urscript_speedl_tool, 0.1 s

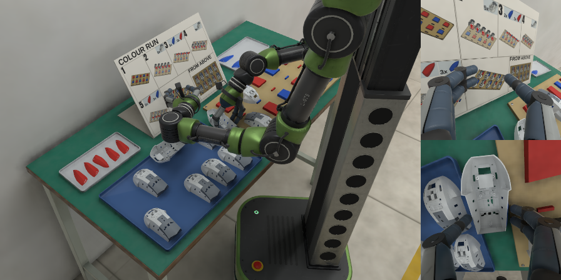R 57 1020 1115, -14 99 -5, 75 13 65, 67, tips 0 -43 145, 12 42 147, -12 42 146. L -107 922 1170, -25 25 93, 94 -18 30, 47, tips 0 33 146, 12 -31 147, -12 -31 146. Base. Camera 1050, 0 70 71, 100 0 0

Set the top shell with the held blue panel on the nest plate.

speedl(in_tool([0.000, 0.000, 0.000, 0.00, 0.00, 0.00]), a=5) # right
rq_move(121) # right
set_thumb([0.000, 0.021, 0.000]) # right
set_index([0.000, -0.022, 0.000]) # right
set_middle([0.000, -0.022, 0.000]) # right
speedl(in_tool([0.000, 0.000, 0.000, 0.00, 0.00, 0.00]), a=5) # left
rq_move(160) # left
set_thumb([0.000, 0.000, 0.000]) # left
set_index([0.000, 0.000, 0.000]) # left
set_middle([0.000, 0.000, 0.000]) # left
set_base([0.000, 0.000, 0.00])
